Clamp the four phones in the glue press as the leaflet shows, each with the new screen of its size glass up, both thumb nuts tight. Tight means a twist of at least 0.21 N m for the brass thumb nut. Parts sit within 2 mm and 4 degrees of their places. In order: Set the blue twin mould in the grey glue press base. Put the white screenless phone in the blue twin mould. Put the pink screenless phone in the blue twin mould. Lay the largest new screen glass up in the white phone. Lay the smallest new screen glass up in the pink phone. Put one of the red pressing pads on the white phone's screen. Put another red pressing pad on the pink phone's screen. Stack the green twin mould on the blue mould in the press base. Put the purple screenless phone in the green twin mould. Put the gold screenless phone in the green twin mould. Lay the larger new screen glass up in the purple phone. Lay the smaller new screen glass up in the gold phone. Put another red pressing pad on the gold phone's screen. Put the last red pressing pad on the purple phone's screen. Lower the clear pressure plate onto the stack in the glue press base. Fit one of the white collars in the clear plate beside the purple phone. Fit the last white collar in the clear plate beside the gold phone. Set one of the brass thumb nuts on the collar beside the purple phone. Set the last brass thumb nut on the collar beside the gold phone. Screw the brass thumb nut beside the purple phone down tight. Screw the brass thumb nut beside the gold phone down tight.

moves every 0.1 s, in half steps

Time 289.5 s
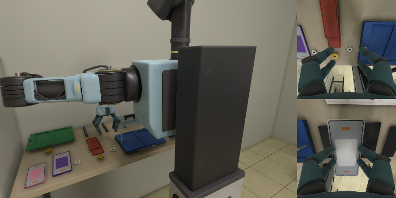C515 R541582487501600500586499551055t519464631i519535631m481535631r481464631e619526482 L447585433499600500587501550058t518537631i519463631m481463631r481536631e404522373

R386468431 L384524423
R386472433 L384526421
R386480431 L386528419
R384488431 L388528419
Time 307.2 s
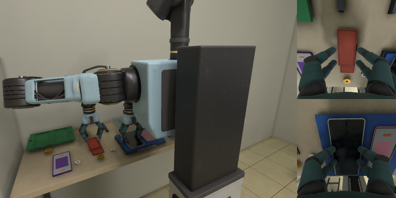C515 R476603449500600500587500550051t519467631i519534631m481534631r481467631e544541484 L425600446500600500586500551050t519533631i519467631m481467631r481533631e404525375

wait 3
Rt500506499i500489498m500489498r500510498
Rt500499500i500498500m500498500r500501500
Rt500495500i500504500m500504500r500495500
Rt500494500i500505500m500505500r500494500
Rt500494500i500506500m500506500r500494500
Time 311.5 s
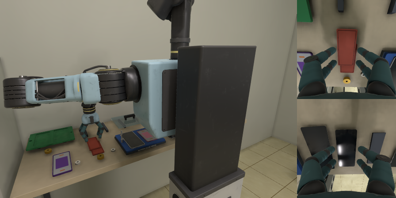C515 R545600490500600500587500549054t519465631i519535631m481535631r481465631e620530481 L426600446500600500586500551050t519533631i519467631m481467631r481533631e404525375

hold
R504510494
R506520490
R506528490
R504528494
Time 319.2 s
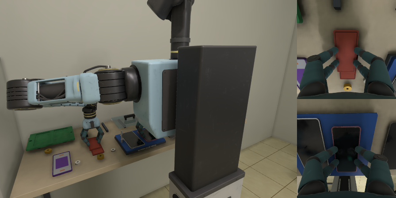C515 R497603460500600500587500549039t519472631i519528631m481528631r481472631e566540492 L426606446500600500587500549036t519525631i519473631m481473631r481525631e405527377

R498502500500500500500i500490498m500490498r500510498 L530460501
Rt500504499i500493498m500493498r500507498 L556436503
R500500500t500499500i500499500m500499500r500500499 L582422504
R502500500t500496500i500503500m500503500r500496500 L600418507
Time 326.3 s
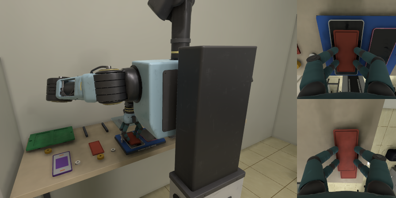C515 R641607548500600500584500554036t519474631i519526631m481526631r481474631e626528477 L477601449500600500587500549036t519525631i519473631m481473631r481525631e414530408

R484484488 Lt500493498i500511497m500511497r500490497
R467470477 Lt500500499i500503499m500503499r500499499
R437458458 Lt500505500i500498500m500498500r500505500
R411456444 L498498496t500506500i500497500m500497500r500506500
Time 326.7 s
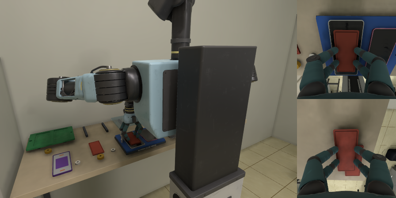C515 R637604546500600500584500554036t519474631i519526631m481526631r481474631e631525472 L477601449500600500587500549036t519525631i519473631m481473631r481525631e414530408

R394460431 L498494496i500496500m500496500r500506500
R388464427500502502500 L498484498t500502500
R386466427 L498460498m500499500r500501500
R384466427498502502500 L496432500t500494500i500505500m500505500r500494500
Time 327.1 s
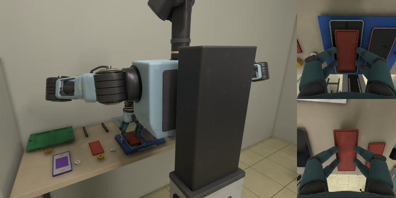C515 R617597534501600501584499554036t519474631i519526631m481526631r481474631e638521462 L476599449500600500587500549045t519530631i519470631m481470631r481531631e414529408

R384468427 L478408499t500490500i500510500r500489500
R384468425498502502500 L454400501t500495500i500505500m500505500r500495500
R384468425 L420418502t500495500i500505500m500505500r500495500e470454441
R384468425 L394446505t500497500i500504500m500505500r500497500
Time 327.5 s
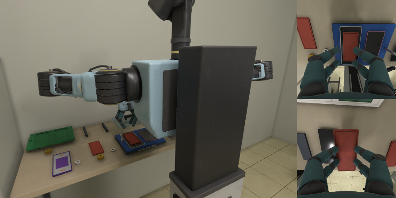C515 R600593523500600501585499553036t519474631i519526631m481526631r481474631e639519459 L472584450500600501587500549031t519523631i519476631m481475631r481523631e410521402

R384468427498502500500 L376476507t500498500i500503499m500503499r500496499
R384468427 L370496507t500495499i500509498m500508498r500491498
R384468427 L366506507t500499499i500503499m500503499r500497499
R386468427498502502500 L366510507t500496499i500507498m500507498r500494498
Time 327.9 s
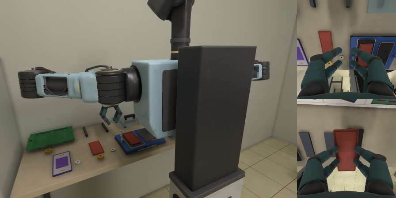C515 R577586509501600501585499552036t519474631i519526631m481526631r481474631e637520463 L448580452501600500587499549019t519518630i519483630m481481630r481517630e406520388

R386468427 L366512507t500502501i500497501m500498501r500503501
R386468427 L368514507m500498501
R384468427e440510572 L368516507t500502501
R384470427e424506578 L368520507
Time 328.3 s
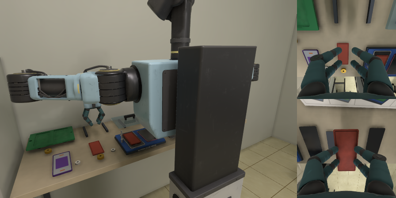C515 R557581497500600501586499551036t519474631i519526631m481526631r481474631e630523473 L425583453501600500587499549023t519520631i519481631m481481631r481519631e404521380

R384472427500502500500 L368524507
R386476427 L370526507
R384480427 L370528507
R384484427498502502500 L370530509e501502526
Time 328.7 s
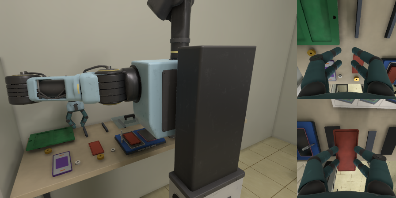C515 R537577485501600501586498551036t519474631i519526631m481526631r481474631e613524487 L402587455501600500587499549024t519520631i519480631m481480631r481520631e404522379

R384490425 L372532509
R386496425 L372532509
R384504425 L374530507
R386512427 L378530507
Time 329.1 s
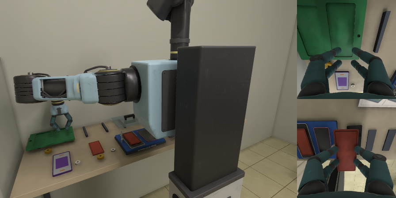C515 R516576472501600500587499550036t519474631i519526631m481526631r481474631e588526495 L379593456502600500587499549024t519520631i519480631m481480631r481520631e405524386

R392528431500502502500 L396526505
R404544437 L420520506
R431558454 L454510505
R461560473
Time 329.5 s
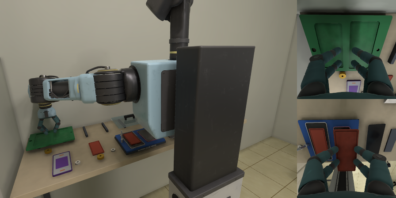C515 R498582462502600501587498549036t519474631i519526631m481526631r481474631e567530495 L363597457502600500587499549024t519520631i519480631m481480631r481520631e409527397

R486544488 L500500500500502504500
R498524496 L504498498
hold
hold
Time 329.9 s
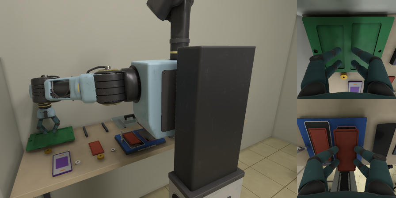C515 R496588460501600500587499549036t519474631i519526631m481526631r481474631e564533494 L363597457500600500587500549024t519520631i519480631m481480631r481520631e409527398

hold
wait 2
R506498500 L506496500
R506500502 L508494500
R506500502
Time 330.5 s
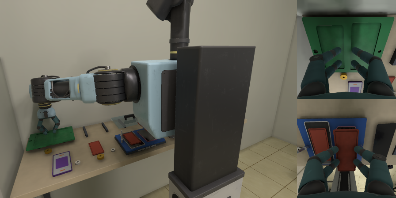C515 R497588460500600500587499549036t519474631i519526631m481526631r481474631e565533494 L363597458500600500587500549024t519520631i519480631m481480631r481520631e409527398

L506496498
hold
hold
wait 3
R502514498
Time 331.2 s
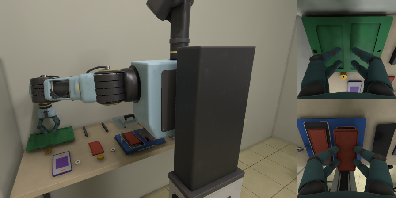C515 R497588461500600500587499549036t519474631i519526631m481526631r481474631e565533494 L363597458500600500587500549024t519520631i519480631m481480631r481520631e409527397

R502530498 L504500498
R502546498 L504514500500498500500
R502552498 L506528500
R502550500 L506538500
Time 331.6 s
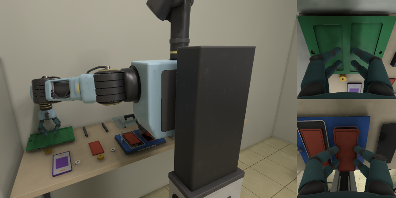C515 R497595460501600500587499549036t519474631i519526631m481526631r481474631e565536493 L363599458500600500587500549024t519520631i519480631m481480631r481520631e409528398

R502540500 L504536500t500495500i500505500m500504500r500495500
R504528498 L504524498
R502516498 Lt500495500m500504500
R502508498 Lt500495500i500504500m500504500r500495500
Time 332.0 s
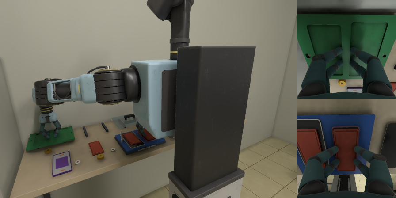C515 R497601460500600500587499549036t519474631i519526631m481526631r481474631e565538493 L364604458500600500587500549015t519515631i519484631m481484631r481515631e410530399

Lt500495500i500499500m500504500r500495500
R502502500 Lt500495500i500499500m500499500
Lt500496498i500507498m500506498r500495498
Lt500496498i500511497m500509497r500493497
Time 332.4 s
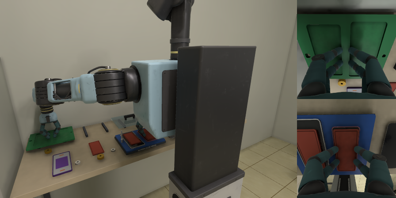C515 R497602460500600500587500549036t519474631i519526631m481526631r481474631e565539493 L364604458500600500587500549011t519511631i519484631m481485631r481512631e410530399

Lt500495498i500512497m500511497r500492497
L502500498i500509497m500509497
Lt500496499i500506498m500506498r500494498
Lt500496498i500507497m500507497r500493497
Lt500495498i500509497m500508497r500492497
Lt500494498i500510496m500510496r500490496
Rt500508498i500487497m500487497r500513497 L506500498t500494497i500511495m500511495r500489495
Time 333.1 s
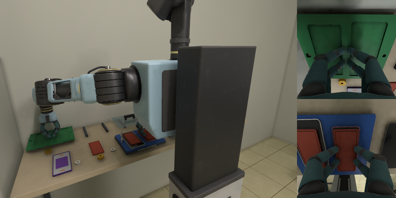C515 R497602460500600500587499549036t519474631i519526631m481526631r481474631e565539493 L363603458500600500587500549003t519509630i519490630m481490630r481509630e410530400

Rt500507498i500489497m500489497r500511497 L518486498t500493496i500512494m500512494r500488494
R500502500t500506499i500490498r500510498 L538472497t500492497i500514494m500513494r500487494
Rt500504499i500493498m500493498r500507498 L570456498t500491496i500515493m500515493r500485493
R502500500t500499500i500499500m500499500r500501500 L598448495i500516492m500516492r500484492
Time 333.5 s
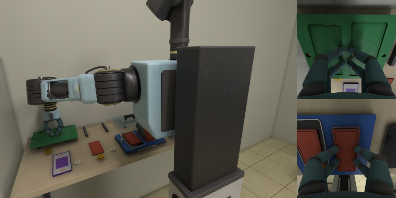C515 R497602460501600500587499549036t519474631i519526631m481526631r481474631e565539493 L369600458500600500587500549003t519509630i519490630m481490630r481509630e407528394

Rt500497500i500504500m500504500r500497500 L620446495t500490495i500517491m500517492r500483491
R502498500t500496500r500496500 L628450495t500489495i500518491m500518491r500482491
R502494500i500505500m500505500r500495500 L630452495t500488494i500520490m500519490r500481490
R504486500i500502500m500504500 L632454495t500487494i500521489m500520489r500480489
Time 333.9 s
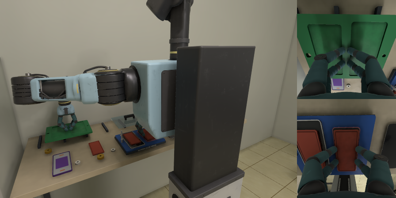C515 R496601461501600500587499549043t519470631i519530631m481530631r481470631e565538493 L392592457499600500587501549003t518509630i519490630m481490630r481509630e405523383

R508464500i500501500m500502500r500498500 L632454495t500486493i500522488m500522488r500479488
R514440506t500494500i500506500m500506500r500494500 L632458495i500523487r500478487e498482498
R531422521t500490500i500510500m500509500r500491500 L632462497t500485492i500524486m500524487r500476486
R555420537 L634466497t500484491i500525485m500525485r500475485
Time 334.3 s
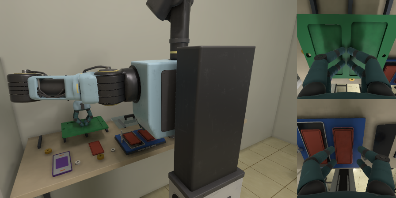C515 R499591463500600501587500549056t519463631i519536631m481536631r481464631e568534494 L414585457499600500587500549003t518509630i519490630m481490630r481509630e405521381

R577436554 L636472496
R592454564e612464507 L636478496t500483491i500527484m500526484r500474484
R600474571 L636484496
R604484573 L636488496
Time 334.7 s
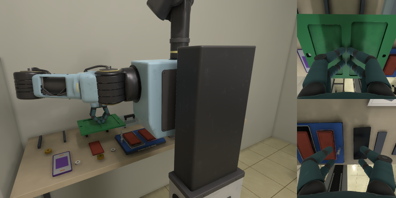C515 R515583474499600500587500549063t519460631i519539631m481539631r481461631e586528495 L438582456499600500587500549003t518509630i519490630m481490630r481509630e405520386

R602492573 L636494496
R598496569 L636498496
R585498558 L636500496
R567500546 L636502496
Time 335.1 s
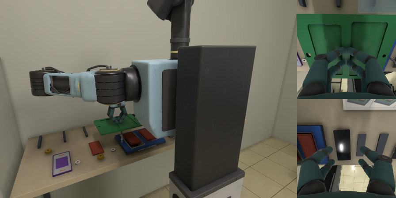C515 R531582485500600500587500549063t519460631i519539631m481539631r481461631e606526490 L461582456499600500587501549003t518509630i519490630m481490630r481509630e408520398

R539500527 L634500495e542500591
R518500512 L628500495
L608500495
L586500496
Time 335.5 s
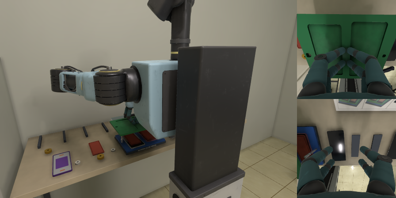C515 R534583488500600500587500549063t519460631i519539631m481539631r481461631e611526488 L482583455499600500587501549003t518509630i519490630m481490630r481509630e417521414

L552500495
L524498497
hold
hold
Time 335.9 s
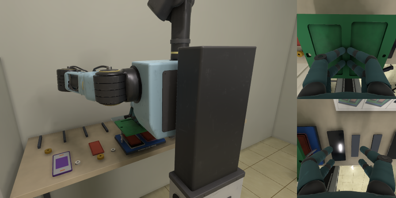C515 R534582488500600500587500549063t519460631i519539631m481539631r481461631e611526488 L487583455500600500587500549003t518509630i519490630m481490630r481509630e420521418

hold
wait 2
L498498498
R498500496 L496500498
hold
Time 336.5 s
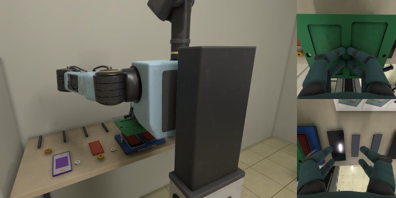C515 R534583488500600500587500549063t519460631i519539631m481539631r481461631e610526488 L487583455500600500587500549003t518509630i519490630m481490630r481509630e420521418

hold
R500498496
hold
hold
L500500496
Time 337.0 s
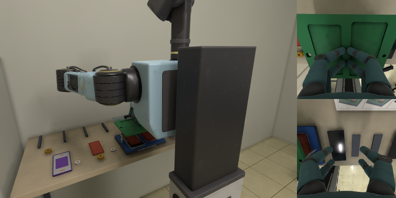C515 R534583488500600500587500549063t519460631i519539631m481539631r481461631e610526488 L486583455500600500587500549003t518509630i519490630m481490630r481509630e420521418

L500504496
L500508496
L500508498
L500508498
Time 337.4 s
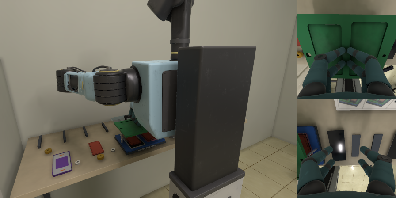C515 R534583488500600500587500549063t519460631i519539631m481539631r481461631e610526488 L486585455500600500587500549003t518509630i519490630m481490630r481509630e420522418

L500506498
L500506498
L500504498
L500504498
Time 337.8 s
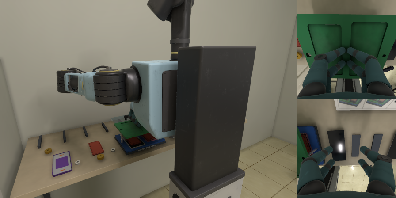C515 R534583488500600500587500549063t519460631i519539631m481539631r481461631e610526488 L486586455500600500587500549003t518509630i519490630m481490630r481509630e420523418

L500504498
hold
hold
hold
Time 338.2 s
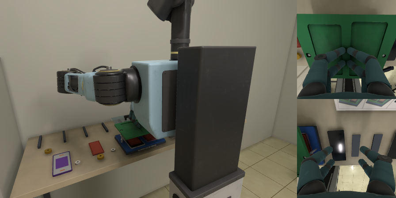C515 R534583488500600500587500549063t519460631i519539631m481539631r481461631e610526488 L486587455500600500587500549003t518509630i519490630m481490630r481509630e420523418

L500508496
L500518496
L500526496
L500528498
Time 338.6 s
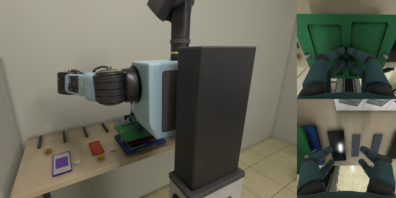C515 R534583488500600500587500549063t519460631i519539631m481539631r481461631e610526488 L486590455500600500587500549003t519509630i519490630m481490630r481509630e420525418

L500528498
L500528498
L500528498
L500528498
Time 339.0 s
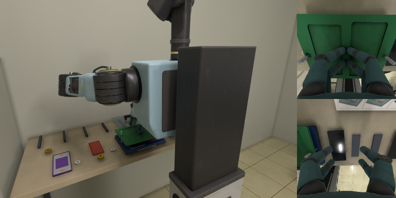C515 R534583488500600500587500549063t519460631i519539631m481539631r481461631e610526488 L486596455500600500587500549003t518509630i519490630m481490630r481509630e421527418

L500526496
L500524496
L500514498
L500506498
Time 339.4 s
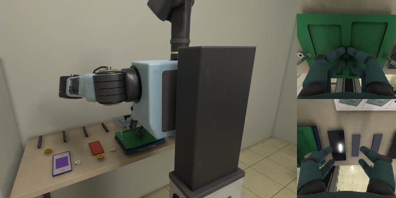C515 R534582488500600500587500549063t519460631i519539631m481539631r481461631e610526488 L486600455500600500587500549003t518509630i519490630m481490630r481509630e421529418

hold
hold
L500498498
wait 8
Lt500486492i500524486m500523486r500477486
Lt500495497i500511494m500511494r500490494
Lt500505501i500498500m500498500r500504500
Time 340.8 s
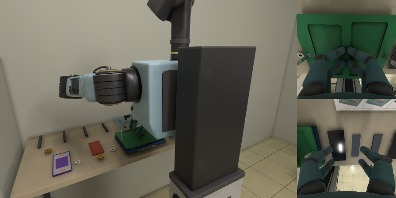C515 R534583488500600500587500549063t519460631i519539631m481539631r481461631e610526488 L486600455500600500587500549003t518509629i519490630m481490630r481509630e421529418

Lt500508501i500493501m500493501r500508501
Lt500509502i500492502m500492502r500509502
hold
L500500498t500502501i500497501m500497501r500503501
